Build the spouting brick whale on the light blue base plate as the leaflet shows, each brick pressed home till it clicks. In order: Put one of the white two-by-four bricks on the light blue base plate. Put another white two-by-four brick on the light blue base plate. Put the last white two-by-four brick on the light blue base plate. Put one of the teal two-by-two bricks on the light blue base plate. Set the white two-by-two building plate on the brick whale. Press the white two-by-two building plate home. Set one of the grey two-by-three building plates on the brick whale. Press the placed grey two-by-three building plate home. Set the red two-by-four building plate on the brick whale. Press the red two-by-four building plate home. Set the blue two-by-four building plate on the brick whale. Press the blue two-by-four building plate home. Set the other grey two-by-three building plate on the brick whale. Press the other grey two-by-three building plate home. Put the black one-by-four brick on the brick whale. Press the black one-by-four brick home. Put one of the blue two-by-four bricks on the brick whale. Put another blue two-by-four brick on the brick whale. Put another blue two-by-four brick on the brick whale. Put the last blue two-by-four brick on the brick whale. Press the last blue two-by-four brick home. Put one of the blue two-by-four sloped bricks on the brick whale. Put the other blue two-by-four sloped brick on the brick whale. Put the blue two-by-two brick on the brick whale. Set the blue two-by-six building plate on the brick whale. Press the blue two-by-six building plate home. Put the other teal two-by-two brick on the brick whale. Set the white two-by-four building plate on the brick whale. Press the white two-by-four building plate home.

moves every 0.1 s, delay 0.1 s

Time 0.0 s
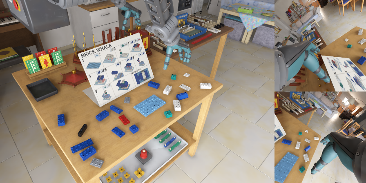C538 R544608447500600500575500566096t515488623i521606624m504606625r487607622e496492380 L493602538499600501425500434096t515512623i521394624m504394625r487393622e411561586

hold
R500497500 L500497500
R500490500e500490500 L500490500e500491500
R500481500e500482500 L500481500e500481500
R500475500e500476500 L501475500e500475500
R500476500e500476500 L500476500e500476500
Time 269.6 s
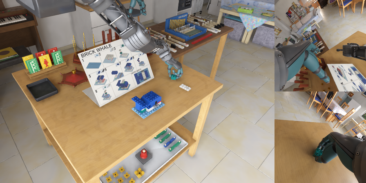C538 R563676524500600500598500479029t515525625i524569626m506569626r490540566e501584458 L501589543499600501425500434096t515512623i521394624m504394625r487393622e418548592

R500499500t500507499i500497500m500496500r500500497
R500495500r500500497
R500488500
R501480500
R497477494500498500500t501506499i499497499r500501498e510499474
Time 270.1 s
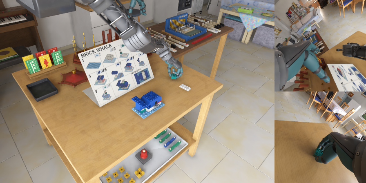C538 R563674524500600500598500479028t515526625i524569626m507569626r490540562e502584456 L501589543499600501425500434096t515512623i521394624m504394625r487393622e418548592

R491478483500495500500e510500459
R482485468500491500500e508500443
R475492458500486500500e505497432
R471496452500481500500e504491428
R469496450500479501500e503483429
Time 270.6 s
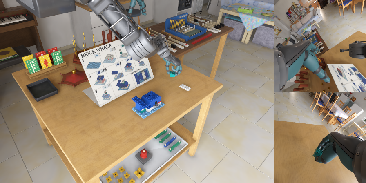C538 R556666513501600500600499491028t515526625i524569626m507569626r490541560e506584434 L501589543499600500425500434096t515512623i521394624m504394625r487393622e418548592

R470490452500480501500e504475433
R471482455500480501500e505467438
R472476456501480500500e506460443
R473474456501480500500e506453447
R472479455500480500500e505450453
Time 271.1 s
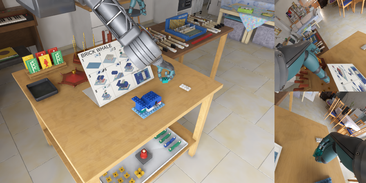C538 R542659489500600500597500526028t515526625i524569626m507569626r490541560e508571401 L501589543499600500425500434096t515512623i521394624m504394625r487393622e418548592

R471485454500480501500
R470492452500480501500
R470496452500480501500
R474501459500482500500
R481505470500486500500
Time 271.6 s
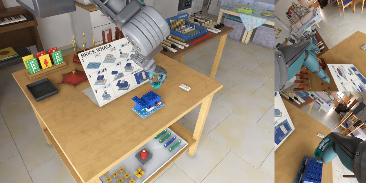C538 R527653466500600500582500557028t515526625i524569626m507569626r490541560e509546382 L501589543499600500425500434096t515512623i521394624m504394625r487393622e418548592

R488508482500492501500
R495507492
R499505498500499500500
hold
R501501500500500500500
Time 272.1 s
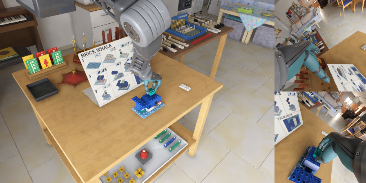C538 R521655457500600500573500568028t515526625i524569626m507569626r490541560e509540379 L501589543499600501425500434096t515512623i521394624m504394625r487393622e418548592

hold
hold
R501502499500500499500t501509498i500496499m500495498r500500501
R502505498499500498500t502521494i499490498m499489496
R501506498t503534487i498483495m499483493r500500499
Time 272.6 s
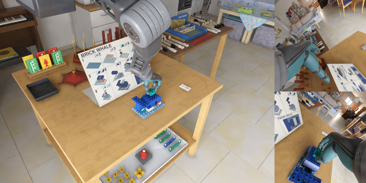C538 R522656457500600500573500568028t515526625i524569625m507568626r490541560e508540379 L501589543499600501425500434096t515512623i521394624m504394625r487393622e418548592

R500504499t504539482i497480493m499480491r500500497
Rt504539483
R500501500i498480493r500501497
hold
hold
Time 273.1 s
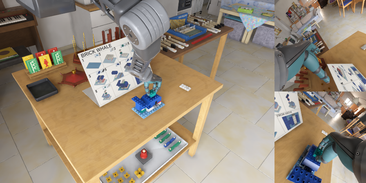C538 R522657456502600499573499568025t515527624i523568625m507568625r490542558e508542379 L501589543499600501425500434096t515512623i521394624m504394625r487393622e418548592

hold
R500501500501500500500
R499503499502500501500
R499504499
R499503499
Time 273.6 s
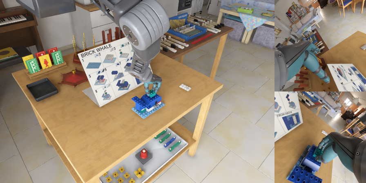C538 R522658457501600501573499568025t515527624i524568625m507568625r490542557e508542379 L501589543499600501425500434096t515512623i521394624m504394625r487393622e418548592

R499502500
R498501499
R500501499
R502501499
R502501501r500501499
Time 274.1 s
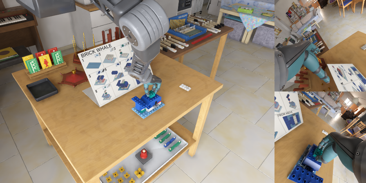C538 R521659456501600501573499568025t515527624i524567625m507568625r490542557e508543379 L501589543499600501425500434096t515512623i521394624m504394625r487393622e418548592

R501501503
R499501502
R498501500
R498505498
R498508498
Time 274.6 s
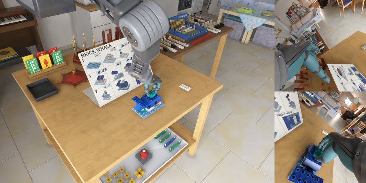C538 R522659457501600501573499568025t515527624i524567625m507568625r490543556e508543379 L501589543499600501425500434096t515512623i521394624m504394625r487393622e418548592

R497512497499500501500
R496514496
R496513495
hold
hold
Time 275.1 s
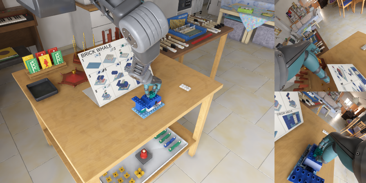C538 R522660457501600501573499568025t515527624i524567625m507567625r490543556e507544380 L501589543499600501425500434096t515512623i521394624m504394625r487393622e418548592

R498506497t503530489i498486496m499486495
R499500499500500500500t501511498i499495499m500495499
R500499499t500499500i500501500m500501500
Rt500497500i500503500m500502500
R501500500t500495500i500504500m500504500
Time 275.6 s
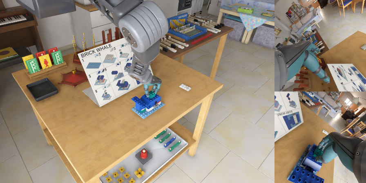C538 R522660456501600501573499568029t515525625i524569625m507569625r490543556e507544379 L501589543499600501425500434096t515512623i521394624m504394625r487393622e418548592

R500499500t500491500i500508500m500508500r500498504
R500496500t500493500i500505500m500506500r500497506
R500491500t500497500i500502500m499502500r500498508
R501486500t500501500
R501482501r500500504
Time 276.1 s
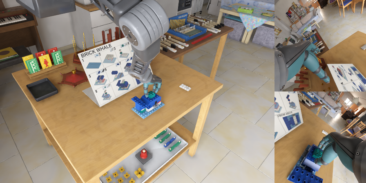C538 R522658456501600501573499568043t515517625i524576625m506576625r490540563e508542379 L501589543499600501425500434096t515512623i521394624m504394625r487393622e418548592

R501484500
R500488500
R499494500
hold
hold
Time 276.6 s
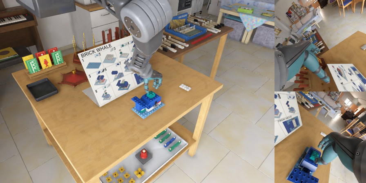C538 R522652456501600501573499568041t515519625i524575625m506575625r490540566e509536378 L501589543499600501425500434096t515512623i521394624m504394625r487393622e418548592

R500500500
hold
Rt500499500i500501501m500499500
Rt499493501i498509502m499491497
Rt499482501i495520501m499475479
Rt500474499i494523499m500470459
Rt501477497i494520496m501480459
Ri496511497m501494476
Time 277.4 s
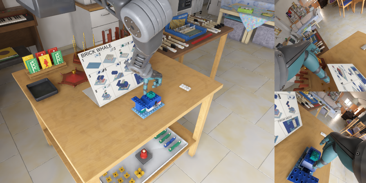C538 R522652456501600501573499568059t515497625i519598626m505545593r490540566e509536378 L501589543499600501425500434096t515512623i521394624m504394625r487393622e418548592

Rm501500489
Rm500500495
Ri499500500m500500496
hold
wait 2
R507495505t500508502i500496502
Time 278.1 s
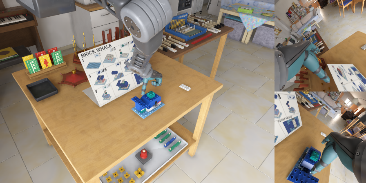C538 R522652456501600501573499568071t515488623i515606624m506543574r490540566e509536378 L501589543499600501425500434096t515512623i521394624m504394625r487393622e418548592

R515491511t500516501i500488502
R525492518500499500500t500516497i500488501
R529499521t500511494i500487495
R532503523500499500500t500510487i500489489
R533505524500499500500t500510486i501487483
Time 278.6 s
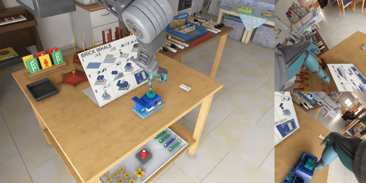C538 R530649462500600501573499569046t516506621i515591624m506543574r490540566e510538380 L501589543499600501425500434096t515512623i521394624m504394625r487393622e418548592

R533506524t500505491i501491487
R533507523500499500500t500505494i500497493
R532509523t500502499i500500501e508519519
R532511523500499499500t501509497i501493498m500500498r500500498
R531513523500498499500t500502499i501496499m500501500r500500501
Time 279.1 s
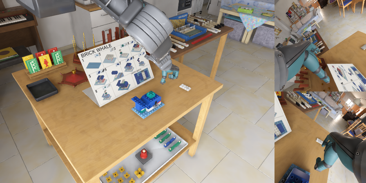C538 R546653474500600501572499570029t516516607i516578608m506543574r490540566e512549387 L501589543499600501425500434096t515512623i521394624m504394625r487393622e418548592

R529516522t500507498i501493497m500500498r500500498
R529517521500499500500t500497500i500504501m500500501r500500501
R530517521500499500500i499504501
R530517521499499500500
R530518521499499500500t500498500
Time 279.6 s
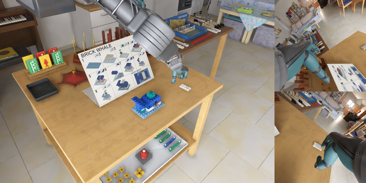C538 R561660485500600501570499572025t516519606i517575607m506543574r490540565e516559400 L501589543499600501425500434096t515512623i521394624m504394625r487393622e418548592

R529519522500499500500
R527520520500499500500
R523521517
R518522513
R510519507
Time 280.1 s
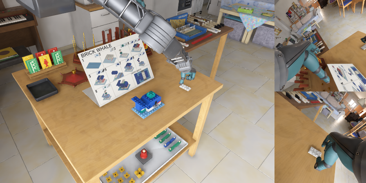C538 R575670495500600500569500573027t516518606i516576608m506543574r490540566e520565419 L501589543499600501425500434096t515512623i521394624m504394625r487393622e418548592

R504514503
hold
R501502500
hold
R500500499500499500500
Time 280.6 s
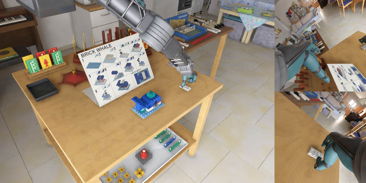C538 R578676498500600500569500573027t516518606i516576608m506543574r490540566e520568427 L501589543499600501425500434096t515512623i521394624m504394625r487393622e418548592

R500500500
hold
hold
hold
R498508500
R498516499
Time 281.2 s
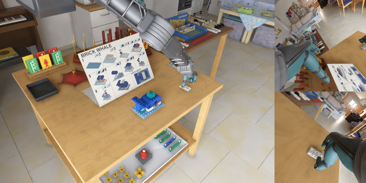C538 R578676497500600500568500573027t516518606i516576608m506543574r490540566e520567427 L501589543499600501425500434096t515512623i521394624m504394625r487393622e418548592

R497520500
R499516500
R501510501
R502505500
hold
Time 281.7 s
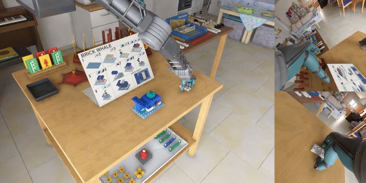C538 R578683497500600500568500573027t516518606i516576608m506543574r490540566e519570434 L501589543499600501425500434096t515512623i521394624m504394625r487393622e418548592

hold
hold
Rt500505500i500496501
hold
Ri500495500
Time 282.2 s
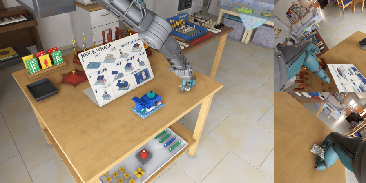C538 R578683497500600500568500573024t516520606i516574607m506543574r490540566e519570435 L501589543499600501425500434096t515512623i521394624m504394625r487393622e418548592

Ri501495500
Ri501495500
Rt500499500i500495500
Rt500496500i500496500
Rt500498500i500500501
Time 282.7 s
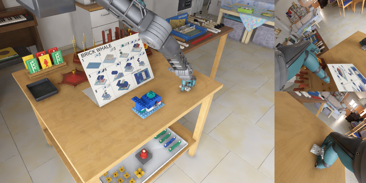C538 R578683497500600500568500573018t516522606i517567607m506543574r490540566e519570435 L501589543499600501425500434096t515512623i521394624m504394625r487393622e418548592

Rt500503500i500499500
Rt500506499i500498499m500500497r500500497
hold
Rt501504499i501496499m500500497r500500497
R499499500m500500497r500500497
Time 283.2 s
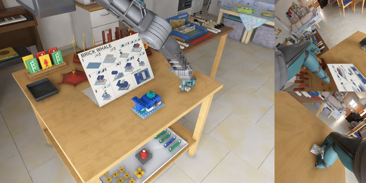C538 R578683497500600500568500573016t516524606i517566607m506543571r490541563e519570435 L501589543499600501425500434096t515512623i521394624m504394625r487393622e418548592

R499496500m500500497
R499492500m500500497r500500497
R501486500
R497479497m500500497r500501498
R490472492
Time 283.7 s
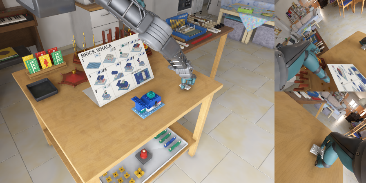C538 R578679497500600500568500573015t518525607i518567608m506544567r490541559e519570431 L501589543499600501425500434096t515512623i521394624m504394625r487393622e418548592

R479474483500501501500
R469481476t499502498m500501499r500501499
R461486471500501502500e490488452
R459483470500501502500e490482453
R462476471500502502500
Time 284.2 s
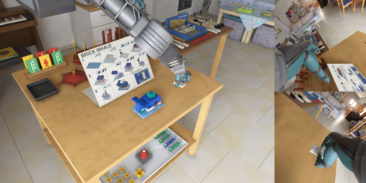C538 R564669487498600500569501572016t517525607i518567608m506544565r490542558e516565408 L501589543499600500425500434096t515512623i521394624m504394625r487393622e418548592

R464471473500502502500
R464470474500501503500
R464473474501501503500
R462480472
R458488469500501502500
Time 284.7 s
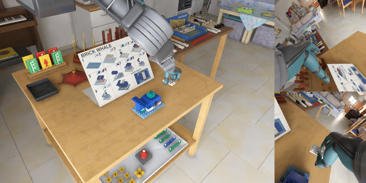C538 R546655473495600501571503570016t517525606i518567608m506544565r490542557e512551388 L501589543499600500425500434096t515512623i521394624m504394625r487393622e418548592

R456495468500502503500
R457499468500502503500
R462503472
R471507479500501502500
R483509488
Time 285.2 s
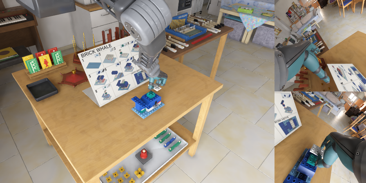C538 R525654458492600501572505569016t517525606i518567608m506544565r490542557e509539379 L501589543499600500425500434096t515512623i521394624m504394625r487393622e418548592

R493508494
R498505498
hold
hold
hold
R500506500499501498500
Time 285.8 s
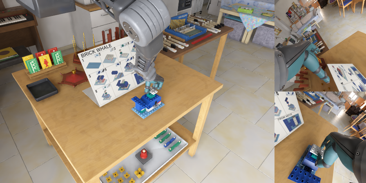C538 R522656456491600501573506568016t517525606i518567608m506544565r490542557e508539378 L501589543499600501425500434096t515512623i521394624m504394625r487393622e418548592

R500511499499502496500
R499510500e498511502
R500505499500501498500e500505502
R500501499e501500501
R498501498
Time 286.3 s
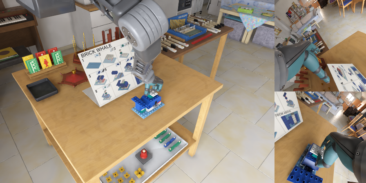C538 R523660456495600500574503567016t517525606i518567608m506544565r490542557e507543379 L501589543499600501425500434096t515512623i521394624m504394625r487393622e418548592

R500501499
R503501499t499501499
R503501501
R501501504
R498501503
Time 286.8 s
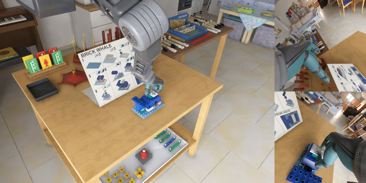C538 R523660455495600500575503567016t517524606i518567608m506544565r490542557e507543379 L501589543499600501425500434096t515512623i521394624m504394625r487393622e418548592

R497501500
hold
R500501499
hold
hold
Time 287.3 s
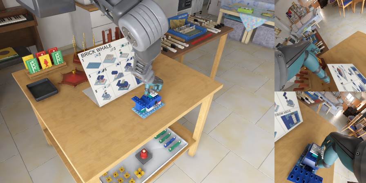C538 R522660456495600500575503567016t517524606i518567608m506544565r490542557e507543379 L501589543499600501425500434096t515512623i521394624m504394625r487393622e418548592

R500499500
R500497499
R500496500
R500495500
hold
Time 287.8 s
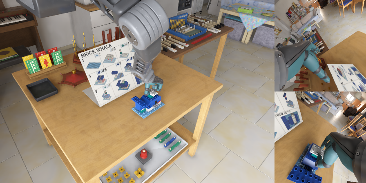C538 R522659456495600500575503567016t517524607i518567608m506544565r490542557e508542379 L501589543499600501425500434096t515512623i521394624m504394625r487393622e418548592

hold
hold
R501502501500501501500
R501504502500502503500
R501504502
R500503501
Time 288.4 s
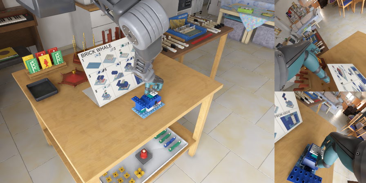C538 R523659456494600500575505566016t517524607i518567608m506544565r490542557e508542379 L501589543499600501425500434096t515512623i521394624m504394625r487393622e418548592

R498502499
hold
R500501499
R503501499
R503500501
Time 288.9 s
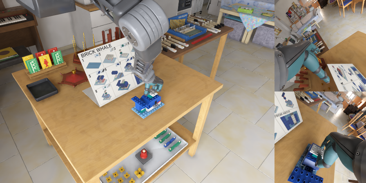C538 R522660456493600500576505565016t517524607i518567608m506544565r490542557e508543379 L501589543499600501425500434096t515512623i521394624m504394625r487393622e418548592

R501500503
R498500503i500495497
R497501500
hold
R500501498
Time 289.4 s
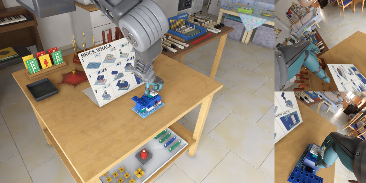C538 R522660457493600500576505565016t516524607i517567607m506544565r490542557e507543379 L501589543499600501425500434096t515512623i521394624m504394625r487393622e418548592

hold
hold
R501500499t500501499i501497499
Rt499500500i500499500
R500499500t500498500i500502500
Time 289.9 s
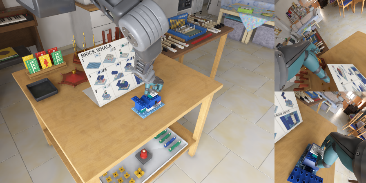C538 R523660456493600500576505565016t517524607i518567607m506544565r490542557e507543379 L501589543499600501425500434096t515512623i521394624m504394625r487393622e418548592

Rt499495500i499505500
Rt499495500i499507500m500499502r500499502
Rt500497500m500499505r500499505
R500498500m500499507r500498506
R500496500m500500506r500499505
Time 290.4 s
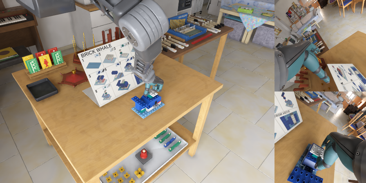C538 R523660456493600500576505565024t516519607i516574607m506543568r490541561e508543379 L501589543499600501425500434096t515512623i521394624m504394625r487393622e418548592

R501492500m500500504r500499503
R500491500m500500503r500500502
R500493500
R500497500r500500501
hold
